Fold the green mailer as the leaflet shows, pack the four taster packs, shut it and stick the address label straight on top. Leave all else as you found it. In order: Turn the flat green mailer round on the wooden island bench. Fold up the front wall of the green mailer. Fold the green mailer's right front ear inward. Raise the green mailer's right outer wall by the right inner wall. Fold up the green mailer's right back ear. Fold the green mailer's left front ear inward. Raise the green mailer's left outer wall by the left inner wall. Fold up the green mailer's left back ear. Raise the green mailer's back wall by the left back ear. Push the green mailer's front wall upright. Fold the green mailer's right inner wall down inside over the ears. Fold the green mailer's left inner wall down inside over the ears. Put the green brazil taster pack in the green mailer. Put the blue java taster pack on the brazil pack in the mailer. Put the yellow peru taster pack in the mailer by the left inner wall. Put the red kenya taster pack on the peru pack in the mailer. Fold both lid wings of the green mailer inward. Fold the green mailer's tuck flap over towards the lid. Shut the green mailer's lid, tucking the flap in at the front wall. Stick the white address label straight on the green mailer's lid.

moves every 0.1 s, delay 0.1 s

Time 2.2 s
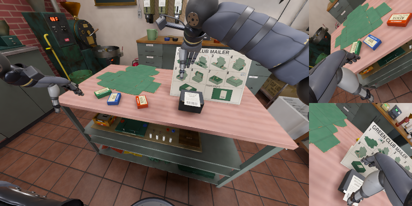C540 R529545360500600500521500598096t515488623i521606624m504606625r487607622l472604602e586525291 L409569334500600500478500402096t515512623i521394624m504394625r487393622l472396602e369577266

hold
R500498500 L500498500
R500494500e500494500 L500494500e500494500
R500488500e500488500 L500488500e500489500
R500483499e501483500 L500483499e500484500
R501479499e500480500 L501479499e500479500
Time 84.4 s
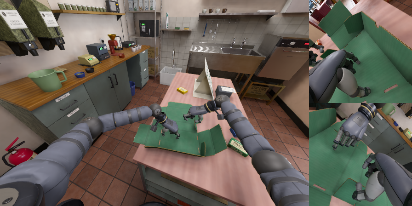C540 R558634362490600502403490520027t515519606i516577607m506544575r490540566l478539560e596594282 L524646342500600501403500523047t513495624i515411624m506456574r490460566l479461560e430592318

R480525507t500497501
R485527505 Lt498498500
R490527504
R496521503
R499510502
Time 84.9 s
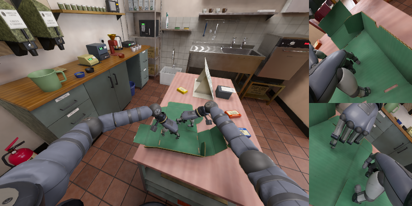C540 R550647364490599502403490520030t516515607i516577607m506544575r490540566l478539560e588598284 L524646342500600501403500523047t514496624i515411624m506456574r490460566l479461560e430592317

Li500496501
Rt500501500
hold
hold
R501499501 Li501495499
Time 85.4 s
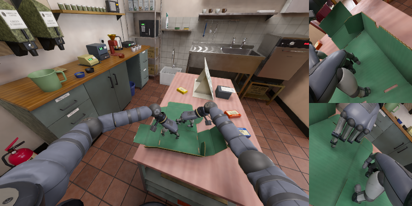C540 R550647364491600502403490521029t516516607i516577607m506544575r490540566l478539560e587598285 L524646342501600501403501523047t513496624i515412625m506456574r490460566l479461560e430592318

R504489501
R509478501 Lt498498500
R512471499
R516470498 Li500499500
R519470497
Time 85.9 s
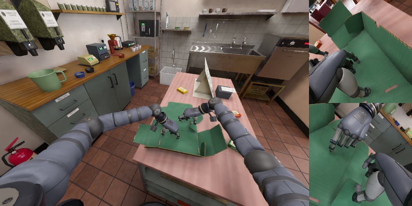C540 R553637363490599502403490520029t516516607i516577607m506544575r490540566l478539560e591596284 L524646342500600501403500523049t514496624i515408624m506456574r490460566l479461560e430592317

R520473497e517488497 Li500500499
R517478498 Li500501500
R511487500
hold
R501501502 Li500501500
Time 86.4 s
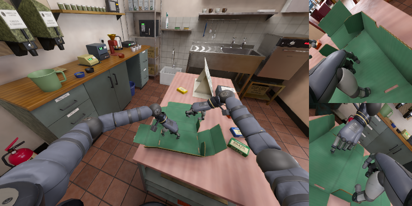C540 R561625361490599502403490520029t516516607i516577607m506544575r490540566l478539560e598591282 L524646341500600501403500523049t514496623i515409624m506456574r490460566l479461560e430592317

R501502502500500500500 Li499502500
hold
R500502501t500499500i500501500 Lt500497500i500504499
R497501495499504499500t499493509i499509513 L497504501t502494495i501512486
R493500487499508498500t500488515i499518518 L497490501t502488486i501513484
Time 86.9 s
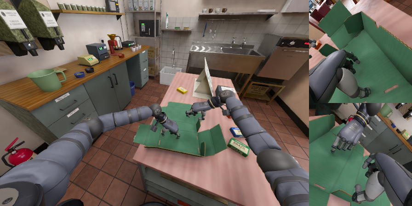C540 R561625361490599502403490521030t516516608i516578608m506544575r490540566l478539560e598591282 L524646341499600501403499523047t514496623i515412622m506456574r490460566l479461560e430592317

R489499478499511498500t498482514i500517513 L498474499499497498500t502489484i500503492
R487497472499513497500t501486508 L495463497500492497500t500498491i500501496
R486497470498514497500t502493503 L490467496500487497500t499501499i500501499
R485497471498515497500t501498501 L487475497500483496500t500491500i502511496m500500498r500500498l500500499
R485500472498515497500t499499500 L486482496500482496500t500498499i500501500m500501500r500500499l501500500
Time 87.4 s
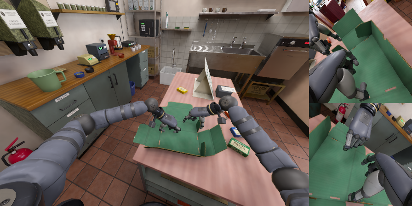C540 R555624347496600502410496543060t516496625i515598625m506544575r490540566l478539560e606598270 L520632340502600501400502509031t515486609i516423608m506456574r490460566l479461559e423588317

R486503472498514497500 L484486494499482497500t501500497i500498500m500500501r500500501e473493492
R487508475498512498500 L483489491499482497500m500500501r500500501l500500501
R490515479499510498500 L481492488500482498500
R493524486499507499500 L479496485500481498500
R497531494 L478498483500481498500
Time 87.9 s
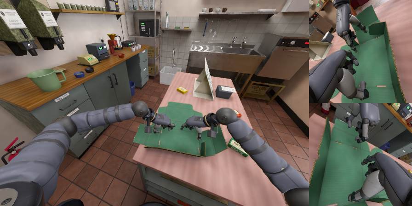C540 R549628334501600500422501562061t515495624i515598625m506544575r490540566l478539560e611603259 L511625335508600503403508475029t516483607i516423608m506456574r490460566l478461560e408585312

R499532498499501500500 L477500482500482499500
R500529500 L477500482500482499500
R500523500 L479502480500481499500
R500517500 L481504477500481500500
R500513500 L484505477500482500500
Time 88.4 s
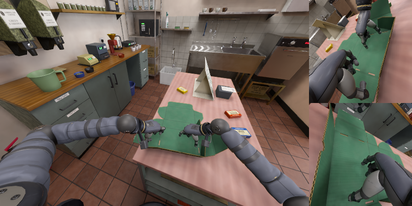C540 R549643333501600498423502564061t515495624i515598625m506544575r490540566l478539560e609608254 L500626325509599506418511443029t516483607i516423608m506456574r490460566l478461560e396587302

R501511500 L487505479500483500500
R501510500 L491504485500489500500
R501513499500500499500
R501514500i499501500 L500501500499499501500
Rt500501500
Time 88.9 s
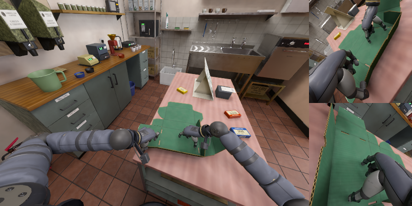C540 R549646334500600501423499564061t515494624i515597625m506544575r490540566l478539560e609610254 L495627318508599508431511428029t516483607i516423608m506456574r490460566l478461560e393592297

L501501503
hold
Rt500502501i499503500
Rt500503501
hold
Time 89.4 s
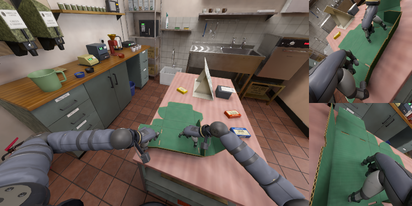C540 R549646334500600501423499563061t515494624i515597626m506544575r490540566l478539560e609610254 L495627318507599508431511428029t516483607i516423608m506456574r490460566l478461560e394592298

Ri500503499 L501502504
Rt500508501i500496501m500500499r500500499l501501499
Rt500514502i500488502m500500497r500500497l501500497
Rt500518502i500484502l501500497
Rt500519502m500500497r500500497l501500497
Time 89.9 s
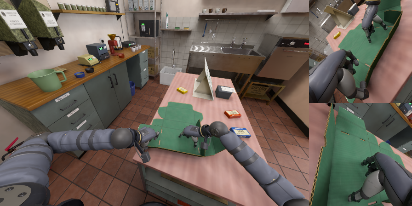C540 R549646334500600501423499564061t515495624i515597626m506544572r490540565l479539558e609610254 L495627318507599508431511428029t516483607i516423608m506456574r490460566l478461560e394592298

R502514499i501484502m500500497r500500497l501500497 L501502502
Ri501486502m500500497r500500497 L501512502
Rt501515502m500500497r500500497l500500498 L502524503
Rt501513501i501488501m500500497r500500497l500500498 L503530508
Rm500500497l500501498 L503529515500501500500e501506497
